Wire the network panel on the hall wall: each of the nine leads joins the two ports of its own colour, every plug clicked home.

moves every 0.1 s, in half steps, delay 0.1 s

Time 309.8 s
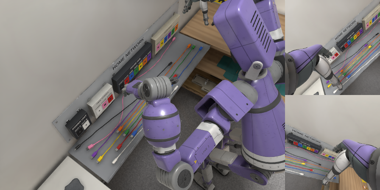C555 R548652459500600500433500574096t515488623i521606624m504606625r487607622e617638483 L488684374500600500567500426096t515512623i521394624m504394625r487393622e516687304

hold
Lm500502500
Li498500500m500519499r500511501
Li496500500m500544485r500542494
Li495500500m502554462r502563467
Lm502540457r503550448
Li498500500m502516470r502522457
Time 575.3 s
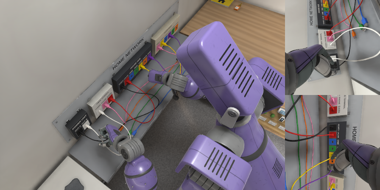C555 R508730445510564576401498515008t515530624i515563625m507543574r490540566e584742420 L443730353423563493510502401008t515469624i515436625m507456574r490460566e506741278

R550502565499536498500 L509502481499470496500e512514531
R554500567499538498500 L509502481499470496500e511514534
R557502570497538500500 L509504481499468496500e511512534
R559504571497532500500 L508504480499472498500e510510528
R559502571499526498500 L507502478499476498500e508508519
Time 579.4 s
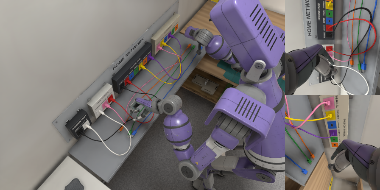C555 R566732519543566562418500557008t515530624i515563625m507543574r490540566e627738469 L477731383434566464548500412008t515469624i515436625m507456574r490460566e542747329

Lt500501500
Lt500496500i501505500
hold
Li501505500
Lt500496500i500504500
hold
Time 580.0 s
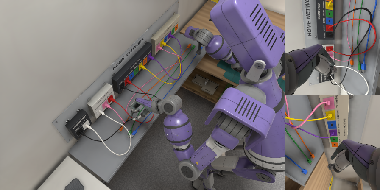C555 R566732519543566562418500557008t515530624i515563625m507543574r490540566e627738469 L477732383434566464548500412002t515466624i516442625m507456574r490460566e542747329

Lt500499500
Lt500495498i501506498m500500499r500500498
Lt499499500i500501500m500500501r500501500
Lt500498499i501503499m499500500r500500499
Lt501495498i501506498m500500498r500500498
R508500511 L497510500t501490497i502511496m500500497r500500497
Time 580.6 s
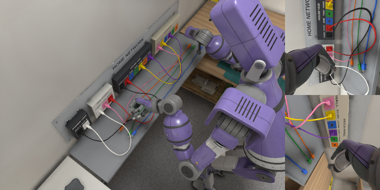C555 R566732519543566562418500557008t515530624i515563625m507543574r490540566e627738469 L477732383434566464548500412000t515461623i517447625m506456574r490460565e542747329

R518502529 L491524501t501491497m500500497r500500497
R529514548 L482540503t500500501i500499500m500500497r500500497
R533528565 L478554503t500503502i499495502m500500503r500500503
R523552562 L473562504t500503501
R501574543 L472564502r500500504
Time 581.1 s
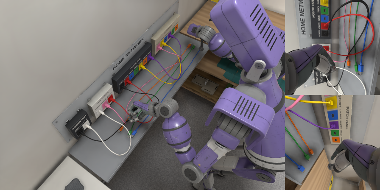C555 R572736531543566562418500557008t515530624i515563625m507543574r490540566e633737470 L473741384434566464548500412000t515461624i517445625m506456572r490460564e545747326

R483580521 L475560503500502500500
R476574504 L477552502
R479556498 L484540501
R483542497500500500500 L488528501
R490526500 L494518502
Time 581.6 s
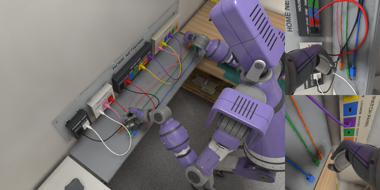C555 R568754535543566562418500557008t515530624i515563625m507543574r490540566e634740466 L468754384434566464547500412000t515463624i516444626m506456574r490460566e549748324

hold
R499502498
hold
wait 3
L497498500
hold
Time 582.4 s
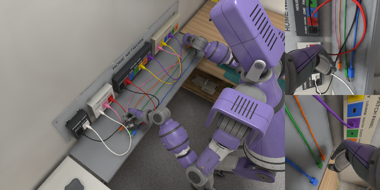C555 R567756534543566562418500557008t515530624i515563625m507543574r490540566e633741465 L467756384434566464547500412000t515463624i516444626m506456574r490460566e549748323

L499500498
hold
hold
L495508496500498500500
L490518492500494500500
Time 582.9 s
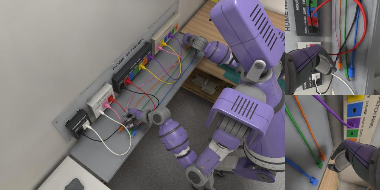C555 R567756534543566562418500557008t515530624i515563625m507543574r490540566e633741465 L467756384434566464547500412000t515463624i516444626m506456574r490460566e549748323

L488528494500490500500
L487530499500488500500
L482522510500490500500
L478510513498494501500i500500499
L479504515
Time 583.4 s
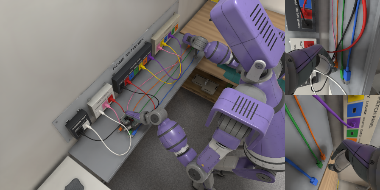C555 R567756534543566562418500557008t515530624i515563625m507543574r490540566e633741465 L463761384437566459554500416000t515463624i516445626m506456574r490460566e550749327

L484504511
L490504507
Li500497501
Li500497501
Lt500497499i500501500
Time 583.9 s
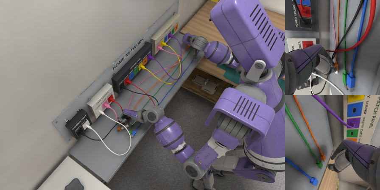C555 R567756534543566562418500557008t515530624i515563625m507543574r490540566e633741465 L460762386437565458555500416000t515463624i516445625m506456574r490460566e548749330

Lt500495499i500504499m500500499r500500499
Lt500499499i500501499
Lt500505500i499495500m500501500
Lt500509501i499491501m500500501r500500501
Lt500509501i499490501m500500501
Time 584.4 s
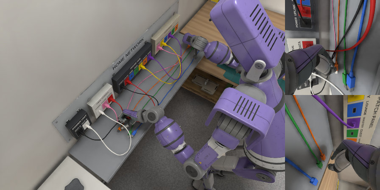C555 R567756534543566562418500557008t515530624i515563625m507543574r490540566e633741465 L460762386437565458555500416000t515464624i516443625m506456574r490460565e548749330

Li499492501
Li499494500
hold
hold
R494508502 L498502501
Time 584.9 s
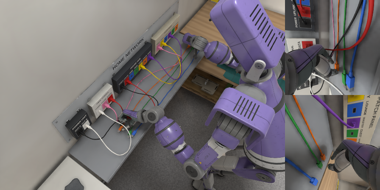C555 R567756534543566562418500557008t515530624i515563625m507543574r490540566e633741465 L460762386437565458555500416011t515471624i515433625m506456574r490460566e548749330

R488516501 L498504501500498500500
R486524500500498500500 L500506503i500501500
R486528500 L500508503502496499500
R490528500 L498508501
R494522499 L500506500i500501500
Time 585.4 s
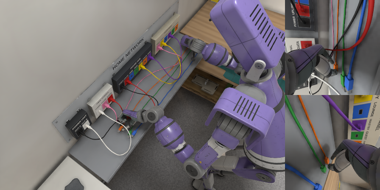C555 R564761535543566562418500557008t515530624i515563625m507543574r490540566e631742464 L460764386438566457557500418011t515471624i515434625m506456574r490460566e548749331

R500518500 L500504500
R500514500 L500504500
hold
Rt501499501 Li500501500
hold
